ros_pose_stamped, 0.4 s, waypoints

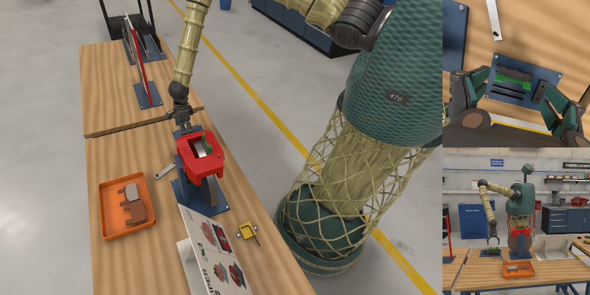R 461 -699 134, 0 -1 -100, -40 -92 1, 101. Base. Camera 986 34 944, -51 -47 -72, -68 73 1
pose: {position: {x: 0.4605, y: -0.6986, z: 0.1338}, orientation: {x: 0.979, y: -0.204, z: 0.001, w: 0.003}}
gripper: {position: 0.1007}
base: {forward: 0.0000, left: 0.0000, turn_left: 0.000}

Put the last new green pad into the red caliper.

pose: {position: {x: 0.4640, y: -0.6964, z: 0.0844}, orientation: {x: 0.978, y: -0.207, z: 0.000, w: 0.000}}
